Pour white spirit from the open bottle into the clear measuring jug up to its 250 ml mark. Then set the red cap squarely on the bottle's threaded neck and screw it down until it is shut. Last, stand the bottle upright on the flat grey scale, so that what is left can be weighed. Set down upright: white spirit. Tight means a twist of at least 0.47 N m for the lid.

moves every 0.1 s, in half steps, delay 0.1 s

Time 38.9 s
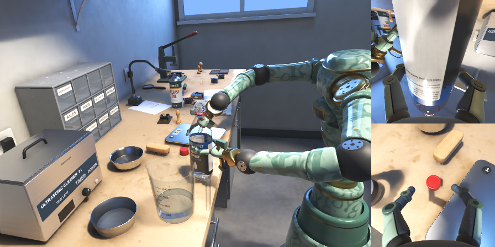C524 R495613470432570480472501596052t500468596i500531597e572572521 L504600431429500570430500429059t500534595i500465597e583580365

R508458503493478503500 L529496478t500509500i500492500
R508452503491474504500 L540492467t500517499i500486499
R508450503488472503500 L547488459496500500500t500513501i500487499
R508450503489472505500 L548482456488500499500i500494500
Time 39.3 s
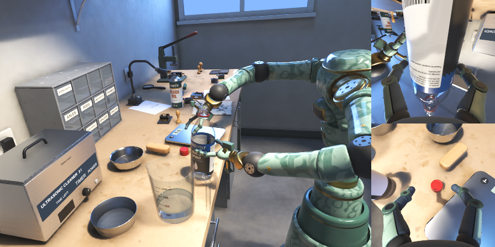C524 R496604470436567464456506590052t500468596i500531597e573570527 L510600425429500570430500429083t500548595i500453597e591574361

R507456501490474507500 L533474465476502496500t500500501i500500501
R507462501491478504500 L515470476466504493500i500502501
R506464499491478504500 L505468478460504494500t500499500i500502500
R508466499492478506500 L500468476457504493500t500499500
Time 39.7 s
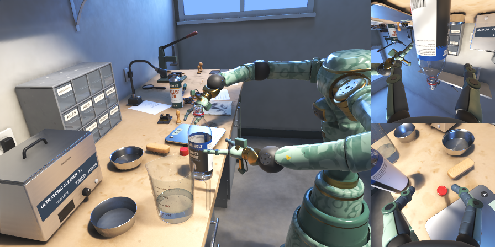C524 R497595469442562447440511579052t500468596i500531597e574571529 L515595417430517570428488431083t500550596i500450597e598565359

R508466499492480506500 L501468478459506492500
R508464499490480507500e499502498 L501468478456508491500
R509460496488476508500e498504495 L499468474451512489500e482392543
R508456494487472510500e497510488 L496470471446518487500
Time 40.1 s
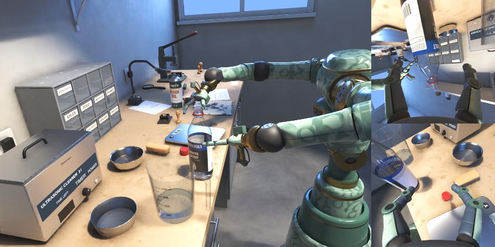C524 R498588468447556436429512569052t500468596i500531597e574571530 L515589412434539564425473440083t500550596i500451597e598549362

R507458492487472510500e497510484 L492472468445520485500
R509458491485474511500 L490474467447522485500
R511460491485474511500 L488478464451524483500
R511462491485474511500 L485482463452526480500
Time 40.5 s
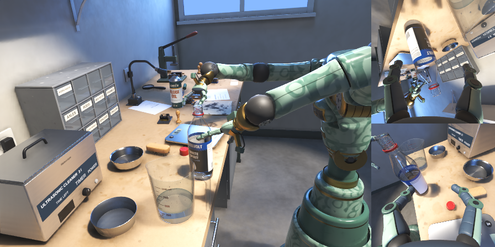C524 R500578466460543420414513550052t500468596i500531597e573573527 L512584404451572548413462469083t500550596i500451597e591526378

R509462487485474511500 L483486462453530479500e449494538
R509462487484474514500 L481490463455532479500e446518520
R510464484484476514500 L477496460456532476500e441532516
R509466487483476512500 L477498460459530477500e435536521
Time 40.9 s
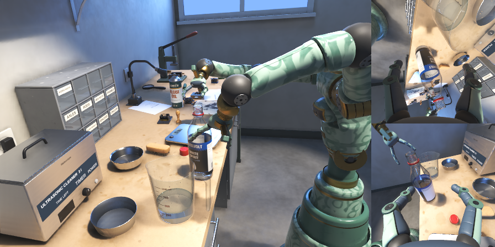C524 R501570463473530409405509531052t500468596i500531597e571572520 L508582395473592528404471503083t500550596i500451597e580528385

R509466487483478512500 L478500462465528476500e435538527
R511468486483480512500 L481502469470524478500e437538531
R511476486487482510500 L485504476477520482500e445538529
R513482490491488509500 L487502482484516485500e456538529
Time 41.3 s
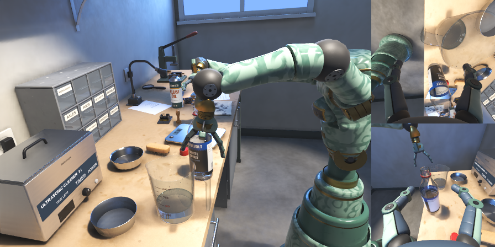C524 R502563460486517402401503514052t500468596i500531597e570567509 L503583387493600507404491527083t500550596i500451597e568535390

R515488493492492506500e503468453 L494502487491510489500
R513494499e504468456 L498500496493506494500
R514498498498498501500e505484478
hold
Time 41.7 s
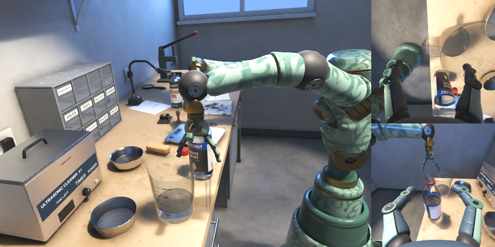C524 R503561458491512401400500509052t500468596i500531597e570561501 L501584384500600500406500534083t500550596i500451597e564539393

hold
hold
hold
hold
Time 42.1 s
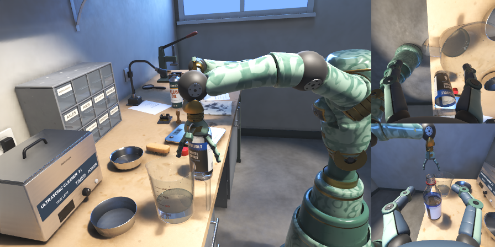C524 R503561458492512401400500508052t500468596i500531597e570561501 L501584384500600500406500534083t500550596i500451597e564539393

L506498499
hold
hold
hold
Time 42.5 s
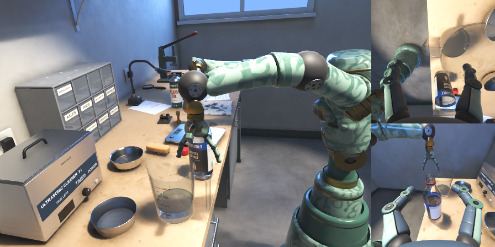C524 R503561458491512401400500509052t500468596i500531597e571560501 L501584384500600500406500534083t500550596i500451597e564539393

L505504502500502500500t500497500i500505500
L504512500t500488500i500512500
L504524500500504500500t500487503i500516504
L506534499500506500500t500499500i500502500
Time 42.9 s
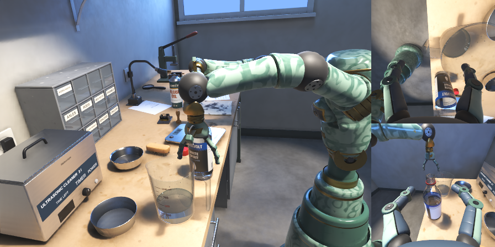C524 R503561458491512401400500509052t500468596i500531597e571560500 L501586383500600500406500535072t500542597i500459597e564540392

L505544498t500501499i500502499
L504550500500502500500i500498498
L504546500t500498499i500501499
L505540502t500492501i500511500
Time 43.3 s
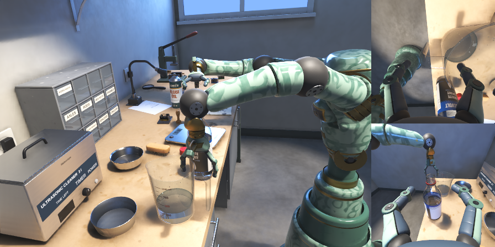C524 R503561458491512401400500509052t500468596i500531597e571560500 L501596383500600500407500538068t500541597i500462597e563543391

L505532502t500476499i500535494
L505524502t500494500i500508500
L503516503t500507499i500489499
L503512501t500510499i500484499
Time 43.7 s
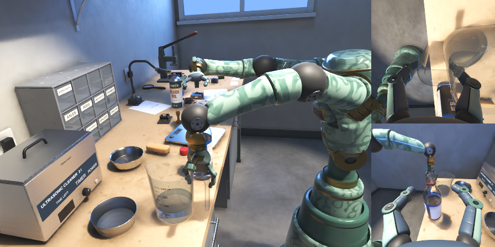C524 R503561458491512401400500509052t500468596i500531597e571560500 L501602383500600500407500538045t500531597i500475597e563545390

L503504501i500488499
Lt500502500i500496500
hold
Lt500499500i500501500
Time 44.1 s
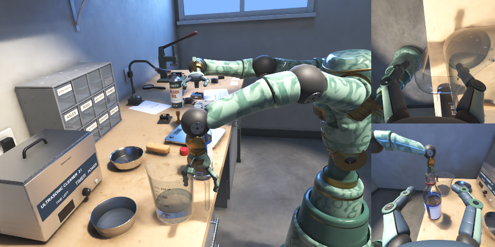C524 R503561458491512401400500509052t500468596i500531597e571560500 L501604383500600500407500538066t500539596i500461597e563545390

Lt500493500i500505500
Lt500495500i500505500
Li500505500
Li500505500
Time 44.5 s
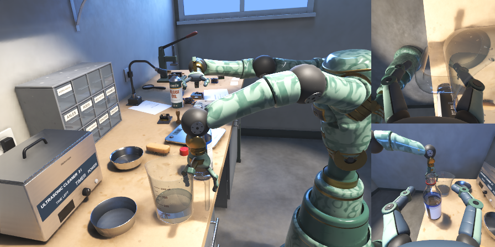C524 R503561458491512401400500509052t500468596i500531597e571560500 L501604383500600500407500538057t500533597i500466597e563545390

Li500505500
Lt500498500i500505500
Lt500497500i500505500
Lt500496500i500505500
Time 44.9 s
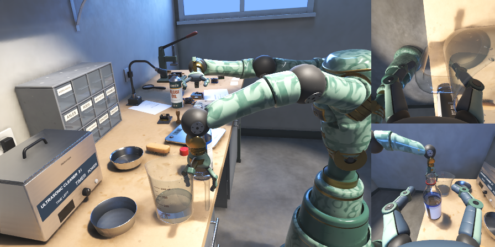C524 R503561458491512401400500509052t500468596i500531597e571560500 L501604383500600500407500538050t500532597i500471597e563545390

Lt500497500i500505500
Lt500497500i500505500
Lt500495500i500510499
Lt500479495i500531488
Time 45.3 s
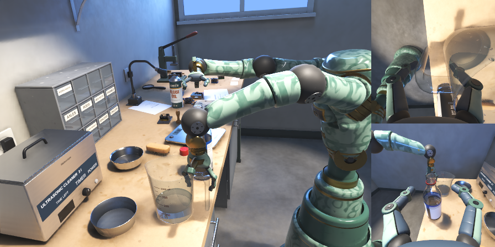C524 R503561458491512401400500509052t500468596i500531597e571560500 L501604383500600500407500538045t500530597i500475597e563545390

Lt500466486i500543472
Lt500463482i500545465
Lt500462480i500546463
Lt500463481
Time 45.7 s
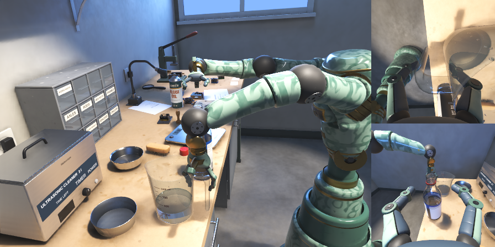C524 R503561458491512401400500509052t500468596i500531597e571560500 L501604383500600500407500538040t500527596i500476596e563545390

hold
L503494503
L503492503
L503490503
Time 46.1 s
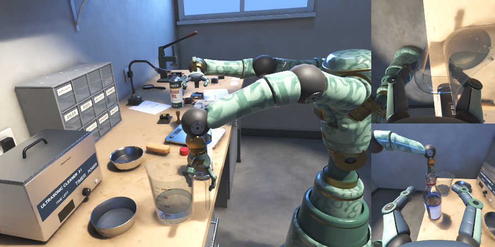C524 R503561458491512401400500509052t500468596i500531597e571560500 L501604383500600500407500538040t500527596i500476596e563545390

L505486502
R510498502 L505482502
L505480502
L503478503
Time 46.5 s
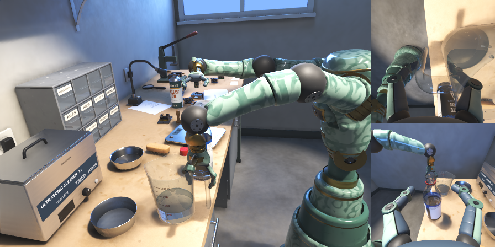C524 R503561458491512401400500509052t500468596i500531597e571560500 L501602383501600500407501538040t500527596i500476596e563544390

L503478501
L505484502
L505488502502500504500
hold
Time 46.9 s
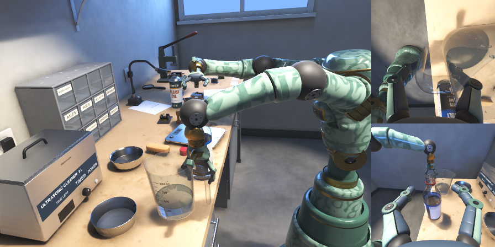C524 R503561458491512401400500509052t500468596i500531597e571560500 L501599383501600500407501538040t500527596i500476596e563543391

hold
L503496503
hold
hold
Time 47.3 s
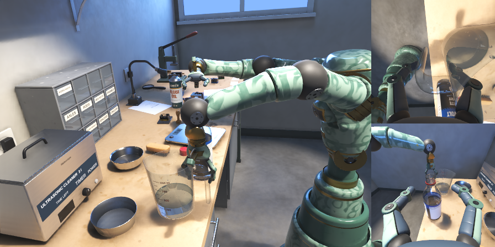C524 R503561458491512401400500509052t500468596i500531597e571560500 L501598383500600500407500538040t500527596i500476596e563543390

L505494502499502503500
L508494503498504501500
L508492503500506500500
L508492503500510500500
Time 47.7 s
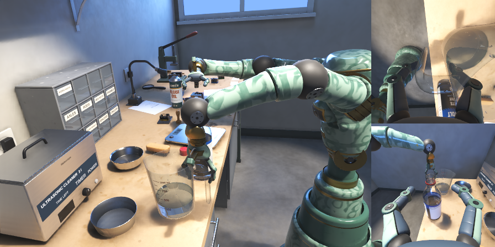C524 R503561458491512401400500509052t500468596i500531597e571560500 L501598383501600500408501539040t500527596i500476596e564542390

L510490502499512498500
L512488503498514496500
L512488503498516496500
L513488501497520497500
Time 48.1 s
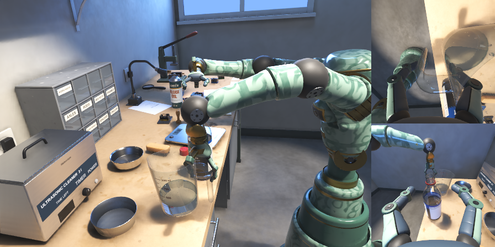C524 R503561458491512401400500509052t500468596i500531597e571560501 L503597383504600498413504548040t500527596i500476596e564542391

L513484501496522495500
L516482501495524494500
L515482500495528494500
L514482498494530492500
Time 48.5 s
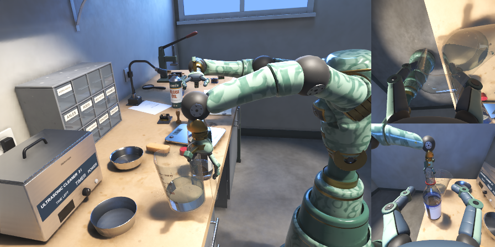C524 R503561458491512401400500509052t500468596i500531597e571560501 L505594383508599493423511563040t500527596i500476596e565540391

L512478497492532493500
L512476497490534493500e496500502
L511476495490534493500e498504496
L508476494490534493500
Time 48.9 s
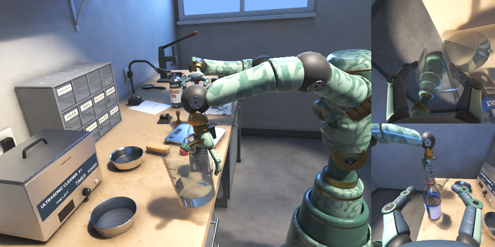C524 R503561458491512401400500509052t500468596i500531597e571560501 L507591381512598484441520578040t500527596i500476596e565539391

L504476494491534495500
L502474495489534496500
L500472496488534497500e495502502
L496470495488534497500
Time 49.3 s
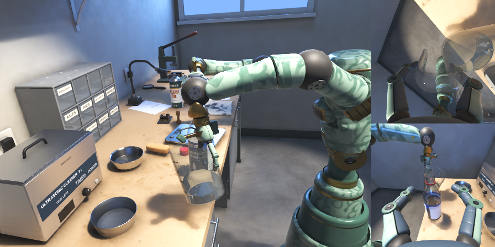C524 R503561458491512401400500509052t500468596i500531597e571560501 L507586379511596472464530589040t500527596i500476596e566537391

L494472496489534496500
L491470500488534497500
L487468501487534499500e493502508
L485468500487534501500e493504503
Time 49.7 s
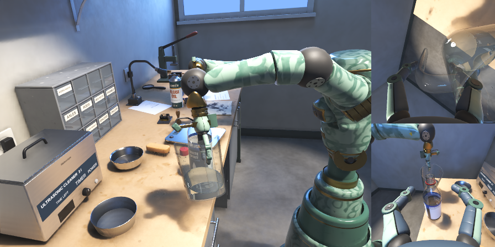C524 R503561458491512401400500509052t500468596i500531597e571560500 L504581378506593463486538591040t500527596i500476596e566536393

L483468501489534500500e492506506
L483466506487534501500e490504507
L480464509487532501500
L478464510488534503500
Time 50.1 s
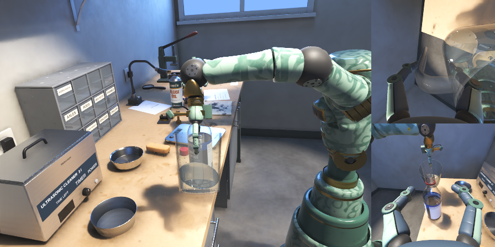C524 R503561458491512401400500509052t500468596i500531597e571560500 L499574378493588452512548587040t500527596i500476596e566536393

L475464513488534503500
L474462516488534503500e489506514
L474462521489534505500e488506512
L474464521489534505500
